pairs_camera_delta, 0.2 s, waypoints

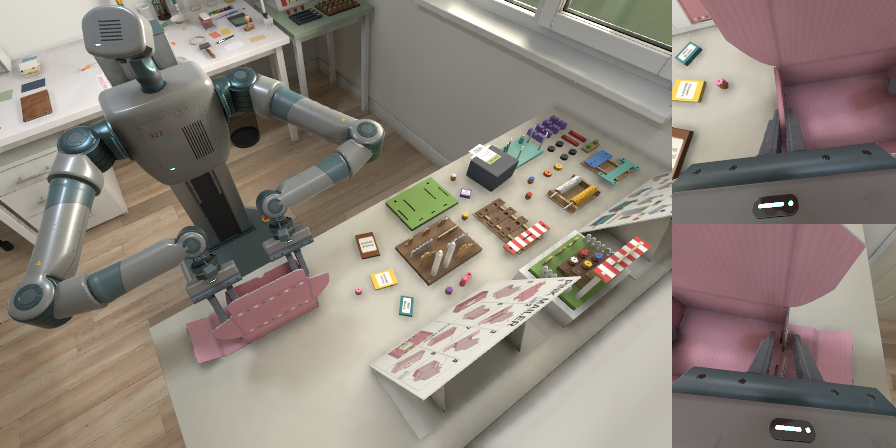R -261 271 950, 36 88 32, -86 44 -26, 32. L -86 175 1024, 33 88 35, -87 42 -24, 8. Base. Camera 941, -6 -60 -80

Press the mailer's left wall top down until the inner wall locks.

R: position x=-3 y=-6 z=-7 rotation rx=+2.6 ry=-1.4 rz=+1.4 | L: position x=+0 y=+0 z=+0 rotation rx=-0.1 ry=-0.1 rz=+0.1 grip=-3 | base forward=+0 left=+0 turn_left=+0.0
